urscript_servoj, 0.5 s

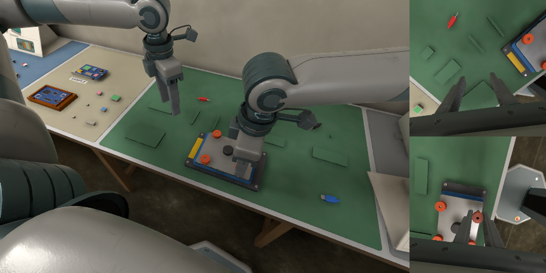R joints 98 5 -93 122 95 -84 -163, 377 72 76, 0 0 -100, -99 -17 0, 24. L joints 116 66 -112 128 99 -85 -147, 458 348 104, 0 0 -100, -45 -89 0, 60. Torso joints 577. Base. Camera 120 39 513, 54 30 -79, 48 -88 0
servoj([1.7087, 0.0849, -1.6188, 2.1380, 1.6594, -1.4666, -2.8384]) # right
rq_move(207) # right
servoj([2.0289, 1.1537, -1.9614, 2.2361, 1.7292, -1.4844, -2.5704]) # left
rq_move(135) # left
set_torso([0.577])
set_base([0.000, 0.000, 0.0000])

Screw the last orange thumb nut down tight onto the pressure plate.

servoj([1.7073, 0.0887, -1.6201, 2.1398, 1.6577, -1.4665, -2.8390]) # right
rq_move(218) # right
set_base([0.000, 0.000, -0.0002])
